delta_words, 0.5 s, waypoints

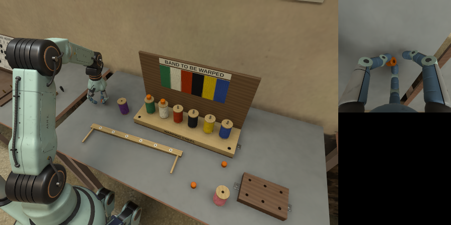R -407 725 749, -12 99 -7, -84 -7 54, 28, tips 0 -17 147, 24 14 146, -17 11 148. Base. Camera 753, -3 75 66, 100 4 0

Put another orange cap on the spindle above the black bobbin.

R left 2 down 2 near 1 tipaway 5 tipright 11 close 15t500504498i500500500m505495498 B500500500
